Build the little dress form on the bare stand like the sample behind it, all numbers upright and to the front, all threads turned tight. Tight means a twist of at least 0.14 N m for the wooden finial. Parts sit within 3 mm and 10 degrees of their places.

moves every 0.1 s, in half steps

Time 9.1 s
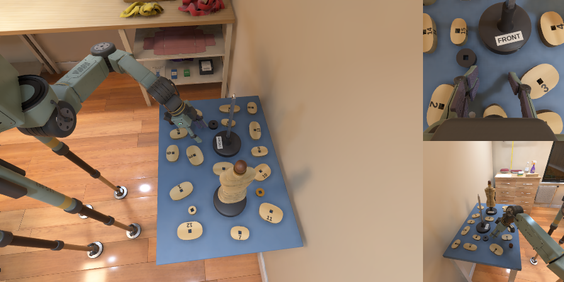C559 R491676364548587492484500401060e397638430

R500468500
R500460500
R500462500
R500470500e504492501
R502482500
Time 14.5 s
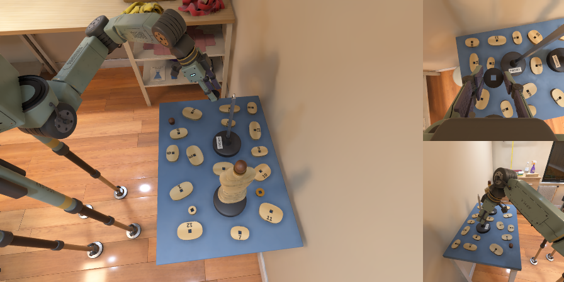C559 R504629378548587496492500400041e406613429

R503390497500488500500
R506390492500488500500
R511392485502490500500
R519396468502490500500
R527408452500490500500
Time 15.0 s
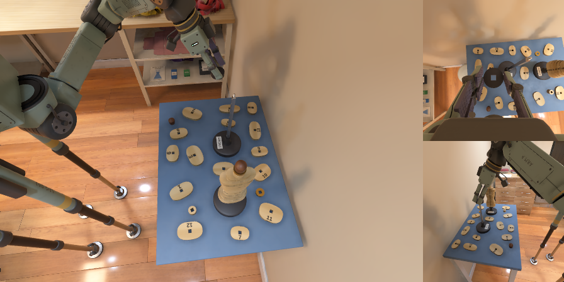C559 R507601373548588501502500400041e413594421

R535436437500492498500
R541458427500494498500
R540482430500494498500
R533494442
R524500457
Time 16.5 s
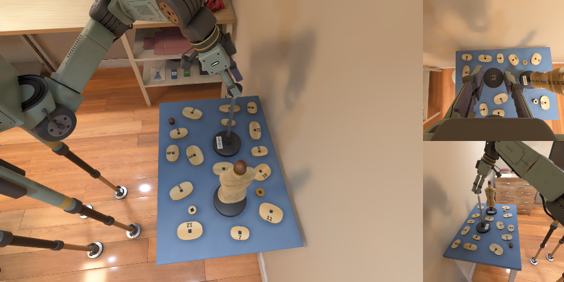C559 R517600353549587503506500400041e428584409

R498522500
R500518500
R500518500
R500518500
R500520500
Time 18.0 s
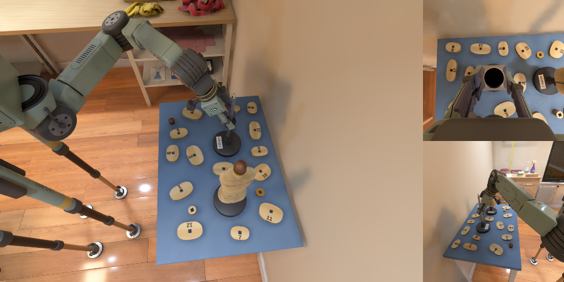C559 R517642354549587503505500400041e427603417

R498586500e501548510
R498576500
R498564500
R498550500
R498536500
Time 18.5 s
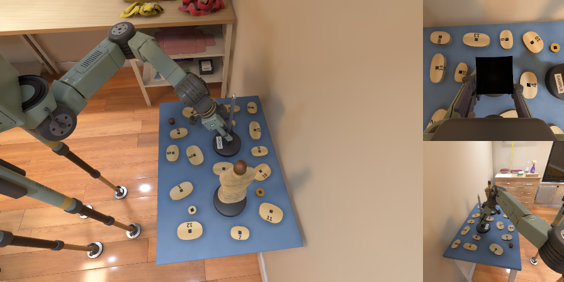C559 R517659354549587503505500400041e427613419

R498522500
hold
R498502500
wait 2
R498500500500500500514
hold
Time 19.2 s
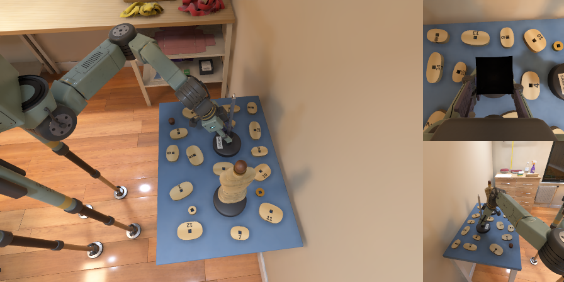C559 R517661354549587502505500400041e427614419

hold
hold
hold
hold
R491494498
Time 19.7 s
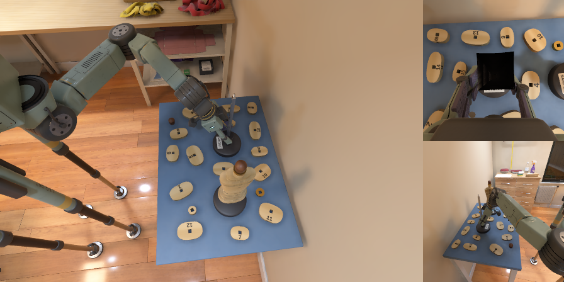C559 R517661354549587503505500400055e427614419

R474484496
R456474489500508500500
R440464476500520500500
R433464455500534500540e472498513
R435472426500546498540
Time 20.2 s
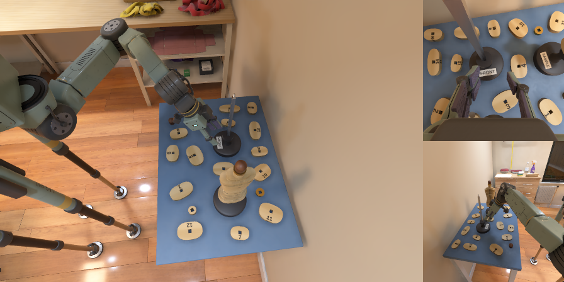C559 R503654347549587494488500401057e421612423

R442486403500558498540
R452498393500564498540
R454508392498566499537
R446514394498568499500
R436520403498566499500
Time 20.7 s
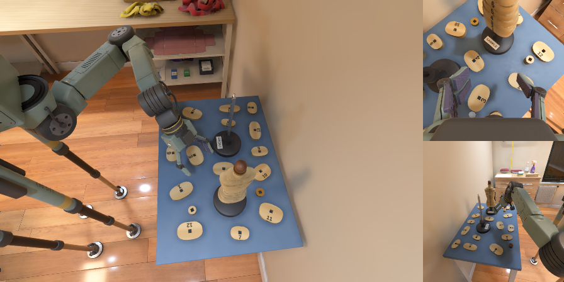C559 R489655320540586467435501424097e426616420

R429528417498558500500e526544487
R434538435498548500500e520544491
R447548454498536500500
R466548472498524500500
R482542486498512500500
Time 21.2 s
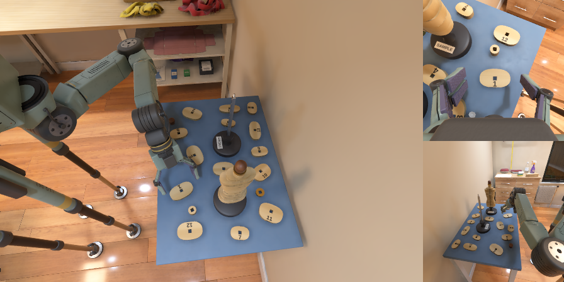C559 R476664307527585455414500449104e430626418

R495528495
hold
R500502502500500500500
hold
R500500500
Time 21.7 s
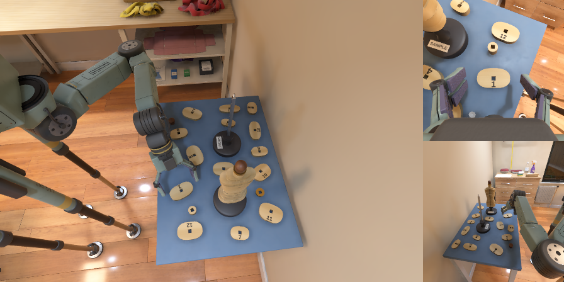C559 R475668306526585454413500451104e429629419

R500510500
R502526500
R502536500500502500500
R500538500
R498534500
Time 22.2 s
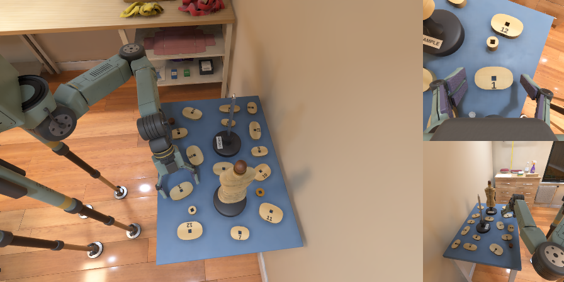C559 R475675306526585454413500452104e429632419

R500524500
R500512500
R500506500
hold
hold
R500500500500500500475
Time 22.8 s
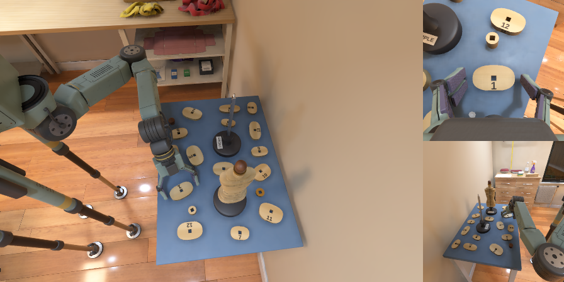C559 R475678306526585454413500451104e428634419

hold
hold
hold
hold
hold
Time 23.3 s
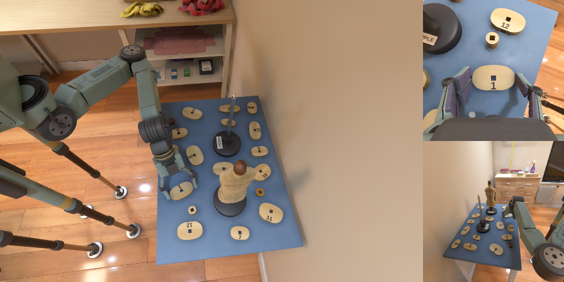C559 R475678306526585454413500452085e428634419

hold
hold
hold
hold
R500482500
R502462501500498500500
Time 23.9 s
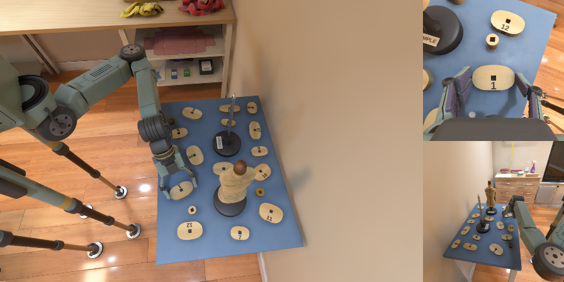C559 R475675306526585454413500451084e428633419

R506442507500496502500
R509428512500490502500
R515414517500482500500e502454501
R520408522500476498500
R525406525500472500500
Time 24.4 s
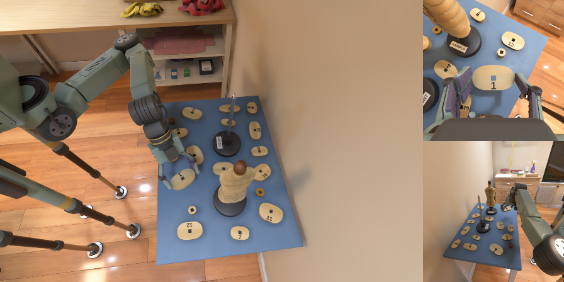C559 R478657310531585458419500441084e429622419

R528406528500470500500
R528412530500468500500
R529416532500466500500
R528420530500466500500
R529420532500466500500
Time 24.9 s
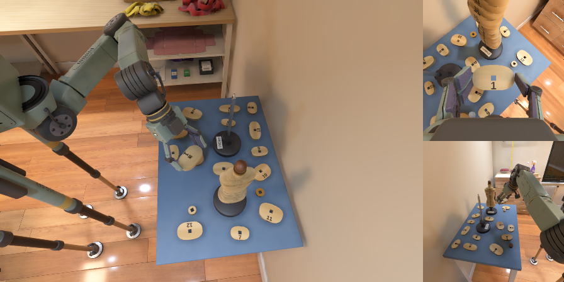C559 R486634317541585469440500420084e427605418

R529424532500466500500
R529426534500466500500
R532424535501464498500
R532424535501464498500
R534424537502466500500e509462479
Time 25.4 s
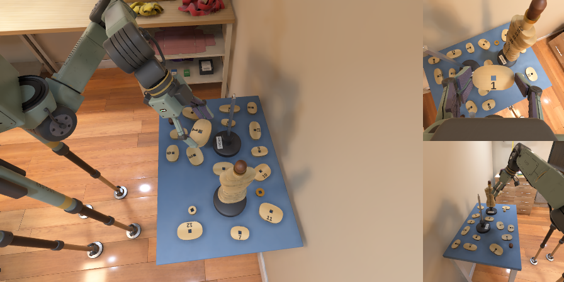C559 R494611327550585485471500404084e425589414

R538426542500466500500e521480478
R546438552500466500500e512480482
R553450561500468498500
R559470567501470498500
R561488569502474500500
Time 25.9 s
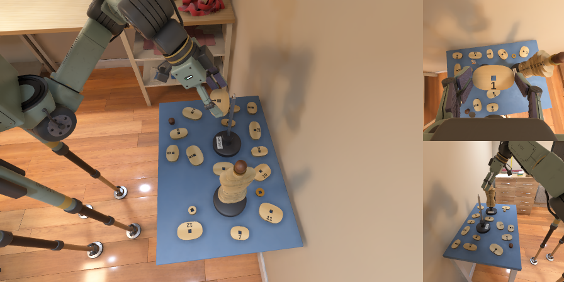C559 R508599342552585499499500400084e427584409

R556500566502480500500
R547504554500486498500
R533504541500492498500
R523504527
R512502513
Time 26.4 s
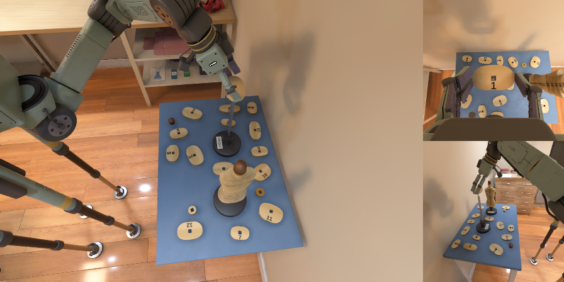C559 R517599353552585504508500400084e427584409

hold
hold
hold
R500512498
R500522498
R500524500
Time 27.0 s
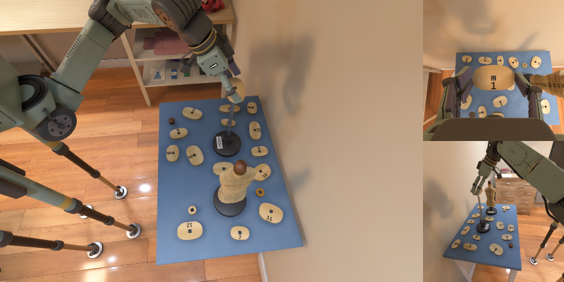C559 R517601353552585504508500400084e427585410

R500520500
R500518498
R500518500
R500518500
R500520500
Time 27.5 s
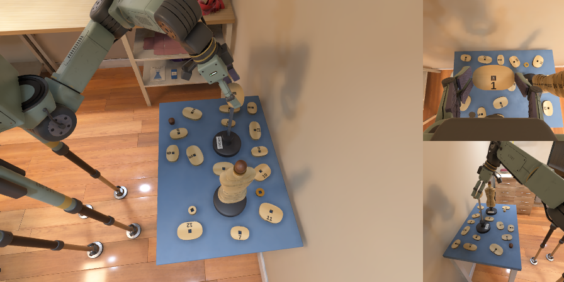C559 R517607353552585504508500400084e427588411

R500524500
R500528500
R500538500
R500550500
R500566500e502536514
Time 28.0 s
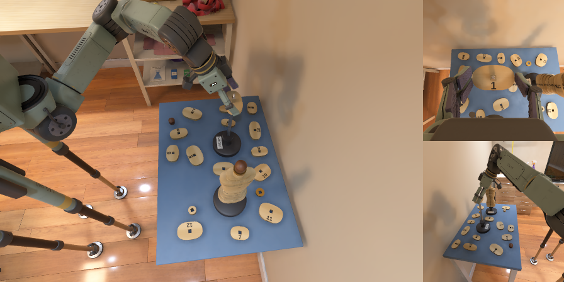C559 R517616353552585504508500400084e427592414

R500576500e500540516
R500588500e500544516
R500588500e500542515
R500592498e501544512
R498590500e501542510
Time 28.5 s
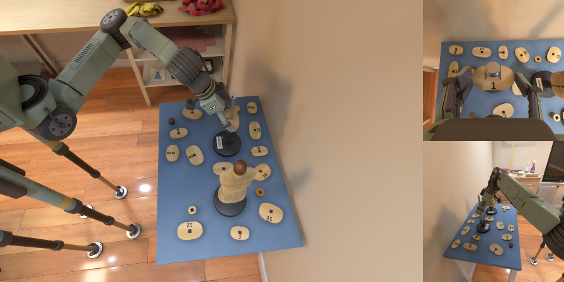C559 R518638353552585504508500400084e427603417

R498582500e499540511
R500572500e500536508
R500560500
R500548500
R500532500
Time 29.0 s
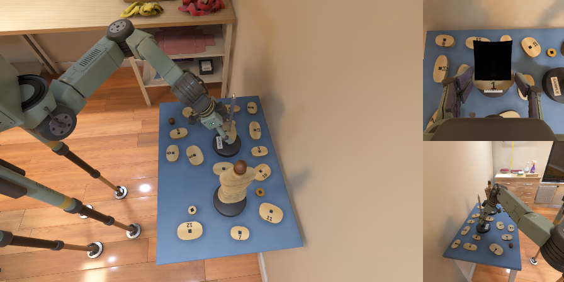C559 R518655353552585504508500400084e427611419

R498522500
R500510500
hold
hold
R500502500500502500514
